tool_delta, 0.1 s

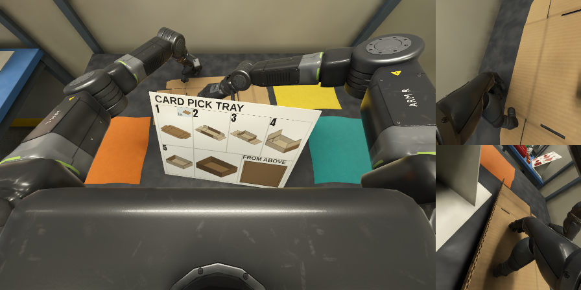R -28 559 406, -2 100 9, -99 -3 14, 96, tips 15 -12 123, 21 106 124, 4 103 126, -12 107 122, -28 104 102. L -128 565 581, -23 97 -9, -60 -21 -77, 28, tips 16 -17 107, 16 -77 107, 6 -44 74, -10 -40 66, -22 -39 59. Base. Head 0 66. Camera 574, 0 92 39, 100 0 0

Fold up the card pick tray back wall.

R503497517507502499500t501501500i500500500m498516499r500499499l500500500 L499499501500500500500t500500500i500500500m500500500r500500500l500500500 B500500500
